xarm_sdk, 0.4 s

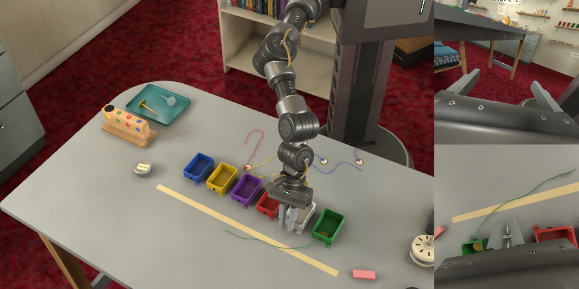R 755 -463 888, 46 -17 -87, -59 -79 -15, 16. L 474 138 744, -14 -98 -13, -99 14 -3, 110. Camera 1514 -609 2062, -68 -2 -73, 7 99 -8
right.set_servo_cartesian([754.5, -463.5, 887.6, -170.2, -27.6, -41.4])
right.set_gripper_position(124)
left.set_servo_cartesian([473.6, 137.6, 744.5, -167.1, -82.6, -110.9])
left.set_gripper_position(850)

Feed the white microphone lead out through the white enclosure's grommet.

right.set_servo_cartesian([756.3, -461.4, 869.8, -170.1, -27.7, -41.5])
left.set_servo_cartesian([473.6, 137.7, 744.5, -167.0, -82.6, -111.0])
